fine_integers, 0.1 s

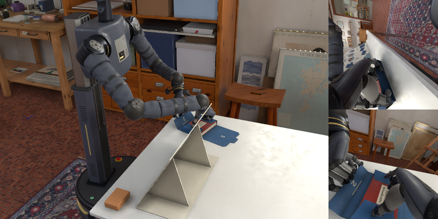R 525 -30 782, -32 15 -94, 41 91 0, 67, tips 14 -11 123, 14 100 125, 6 43 74, -10 40 66, -22 39 60. L 438 16 767, 63 -20 -75, 33 94 3, 39, tips 17 -9 115, 18 -85 116, 7 -43 74, -10 -40 66, -21 -39 60. Base. Camera 830 -1519 1666, -28 84 -47, 96 29 -4
52538,-2976,78184,-5884,-27260,-1096,6731,1393,-1061,12277,1428,10011,12513,588,4330,7411,-977,4020,6606,-2160,3927,5958,43823,1591,76727,4141,23832,-1200,3948,1671,-945,11469,1791,-8475,11591,679,-4312,7444,-962,-3990,6603,-2137,-3948,5968,0,0,0

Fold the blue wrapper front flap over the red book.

52173,-2977,77251,-5850,-27160,-1162,5260,1841,-867,12354,1629,9672,12637,586,4329,7401,-955,4006,6649,-2101,3952,5936,44568,1516,77191,4575,23226,775,3769,1171,-1089,11455,1507,-8449,11642,579,-4312,7544,-967,-3993,6597,-2115,-3901,6029,-3,0,0
